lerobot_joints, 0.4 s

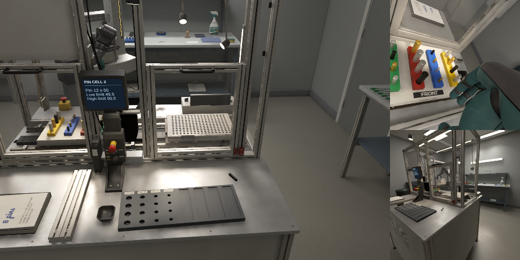R joints 25 108 48 -31 -87 54, 535 -317 1158, 0 0 -100, 13 -99 0, 40, tips 15 20 122, 21 75 123, 4 75 123, -12 76 119, -27 77 107. Torso joints 697. Base. Camera 1985 -1039 1718, -62 62 -49, 70 72 2
{"j1.pos": 24.5, "j2.pos": 107.7, "j3.pos": 47.6, "j4.pos": -30.8, "j5.pos": -86.6, "j6.pos": 54.1, "grip.pos": 43, "thumb_x.pos": 15.4, "thumb_y.pos": 20.2, "thumb_z.pos": 121.8, "index_x.pos": 21.1, "index_y.pos": 75.1, "index_z.pos": 122.8, "middle_x.pos": 3.9, "middle_y.pos": 74.9, "middle_z.pos": 122.9, "ring_x.pos": -12.5, "ring_y.pos": 75.9, "ring_z.pos": 119.4, "little_x.pos": -27.4, "little_y.pos": 77.4, "little_z.pos": 107.2, "t1.pos": 697.2, "forward.pos": 0.0, "left.pos": 0.0, "turn_left.pos": 0.0}

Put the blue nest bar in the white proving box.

{"done": true}
